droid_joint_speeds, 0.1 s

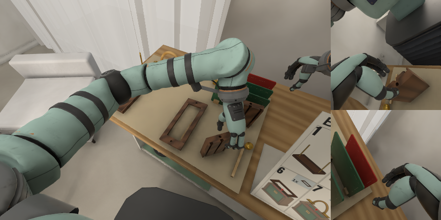R joints 79 73 -66 104 86 -73 71, 583 -253 181, 0 1 -100, 100 8 0, 38, tips 12 14 105, 18 65 105, 4 65 105. L joints 77 19 -53 92 140 -112 -27, 355 -70 151, 0 0 -100, 85 53 0, 38, tips 13 -14 104, 18 -65 105, 3 -65 105. Torso joints 223. Base. Head 16 47. Camera 146 21 536, 54 19 -82, 28 -96 -4

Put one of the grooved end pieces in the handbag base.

[0.00, 0.00, 0.00, 0.00, 0.00, 0.00, 0.00, 0.53, 0.000, 0.000, 0.000, 0.000, 0.000, 0.000, 0.000, 0.000, 0.000, -0.08, 0.02, -0.01, 0.00, -0.05, 0.00, -0.06, 0.52, 0.000, 0.000, 0.000, 0.000, 0.000, 0.000, 0.000, 0.000, 0.000, 0.000, 0.000, 0.000, 0.00, 0.00, 0.00]
